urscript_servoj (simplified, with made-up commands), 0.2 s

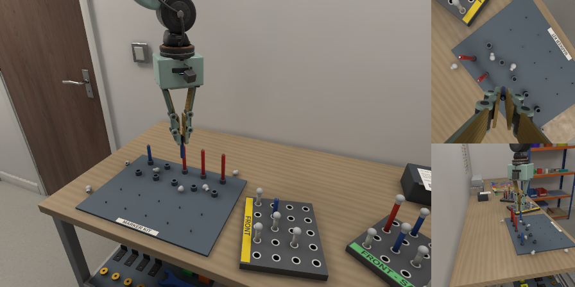R joints -1 30 98 1 52 88, 787 18 170, -1 1 -100, -100 -4 1, 10. Torso joints 77. Base. Camera 639 -701 547, 30 82 -48, 94 -33 1
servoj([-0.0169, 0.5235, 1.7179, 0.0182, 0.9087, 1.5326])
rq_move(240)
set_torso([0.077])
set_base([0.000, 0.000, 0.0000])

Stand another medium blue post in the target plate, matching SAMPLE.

servoj([0.0504, 0.5606, 1.6455, -0.0001, 0.9384, 1.4772])
rq_move(254)
set_base([0.000, 0.000, 0.0002])
